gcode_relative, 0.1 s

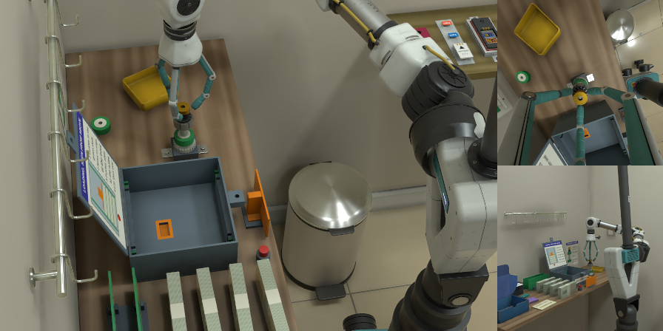R 545 -314 142, 0 0 -100, -71 71 0, 36, tips 0 -24 200, 21 12 199, -21 12 199. Base. Camera 495 790 1276, -5 -64 -77, -100 4 4

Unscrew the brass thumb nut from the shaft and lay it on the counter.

G91 G1 X0.5 Y0.1 Z-0.4 A-0.1 B0.0 C-11.6 S36.4
